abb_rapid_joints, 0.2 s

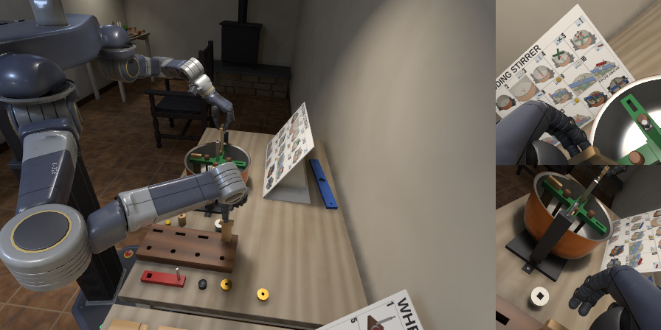R joints 62 77 -97 92 108 -61 -57, 452 -186 153, 0 0 -100, 18 98 0, 33, tips 15 23 125, 24 70 126, 7 70 126, -9 41 66, -21 39 59. L joints 69 76 -86 125 53 -76 47, 431 211 230, 1 2 -100, -99 15 0, 8, tips 15 -35 125, 24 -57 126, 6 -58 126, -10 -43 56, -22 -42 50. Torso joints 631. Base. Camera 441 -714 696, 9 81 -57, 100 -7 7
T_ROB_R: MoveAbsJ [61.5,77.2,-96.5,92.3,107.7,-60.9,-57.2], vmax, fine, tool0;
T_ROB_R: g_MoveTo 32.5;
T_ROB_R: Set_thumb [14.9,22.9,125.1];
T_ROB_R: Set_index [24.0,70.5,125.8];
T_ROB_R: Set_middle [6.7,70.4,125.6];
T_ROB_R: Set_ring [-9.5,40.5,65.5];
T_ROB_R: Set_little [-21.3,38.8,59.3];
T_ROB_L: MoveAbsJ [69.5,75.9,-86.2,125.5,52.9,-75.8,46.5], vmax, fine, tool0;
T_ROB_L: g_MoveTo 7.7;
T_ROB_L: Set_thumb [15.4,-35.3,124.7];
T_ROB_L: Set_index [24.3,-57.5,125.6];
T_ROB_L: Set_middle [6.4,-58.5,125.6];
T_ROB_L: Set_ring [-10.5,-43.2,55.6];
T_ROB_L: Set_little [-22.0,-41.7,50.4];
Set_torso [630.6];
Set_base [0.0,0.0,0.0];

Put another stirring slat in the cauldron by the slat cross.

T_ROB_R: g_MoveTo 32.4;
T_ROB_R: Set_thumb [15.1,22.9,125.1];
T_ROB_R: Set_index [23.9,70.5,125.8];
T_ROB_R: Set_middle [6.6,70.5,125.5];
T_ROB_R: Set_ring [-9.5,40.6,65.7];
T_ROB_R: Set_little [-21.1,38.8,59.4];
T_ROB_L: MoveAbsJ [69.6,75.6,-86.5,125.4,52.6,-75.6,46.5], vmax, fine, tool0;
T_ROB_L: g_MoveTo 0.0;
T_ROB_L: Set_thumb [17.0,-46.3,121.6];
T_ROB_L: Set_index [23.1,-52.4,123.9];
T_ROB_L: Set_middle [5.6,-53.8,123.8];
T_ROB_L: Set_ring [-10.7,-43.5,55.3];
T_ROB_L: Set_little [-21.3,-40.9,50.9];
Set_base [0.1,0.0,0.0];
